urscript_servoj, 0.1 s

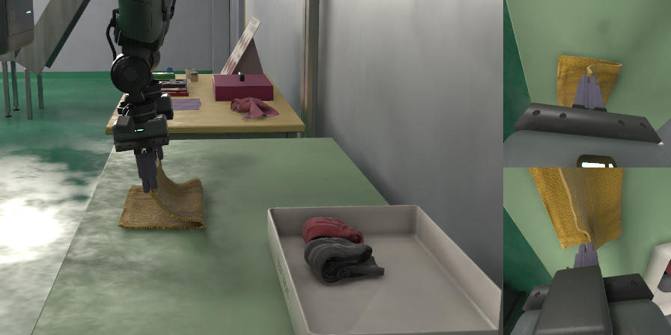R joints 94 31 -119 130 -68 -21 95, 334 -142 882, 13 0 -99, 99 0 13, 2. L joints 96 24 -120 128 -66 -20 101, 332 109 883, 13 0 -99, 99 0 13, 2. Torso joints 430. Base. Camera 438 -1554 1260, 6 97 -24, 100 -6 0
servoj([1.6449, 0.5469, -2.0726, 2.2718, -1.1784, -0.3747, 1.6582]) # right
rq_move(248) # right
servoj([1.6751, 0.4124, -2.0921, 2.2393, -1.1514, -0.3442, 1.7616]) # left
rq_move(248) # left
set_torso([0.430])
set_base([0.000, 0.000, 0.0000])

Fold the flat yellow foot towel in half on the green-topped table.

servoj([1.5922, 0.5205, -2.1061, 2.3116, -1.1812, -0.4886, 1.7219]) # right
rq_move(255) # right
servoj([1.6215, 0.3800, -2.1263, 2.2792, -1.1574, -0.4582, 1.8321]) # left
rq_move(255) # left
